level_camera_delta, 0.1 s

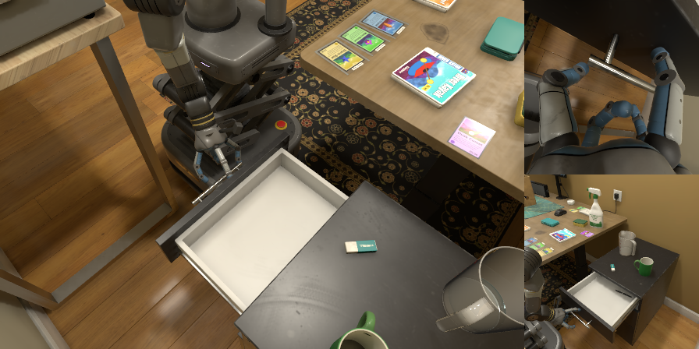R -92 757 494, 30 79 -53, -87 1 -48, 83, tips 0 -48 123, 71 0 124, 0 48 124, 17 0 79. Camera 769, 1 84 54, 100 -2 0

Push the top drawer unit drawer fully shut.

R535501467498501499499t500499500i505500499m500500500r500500500
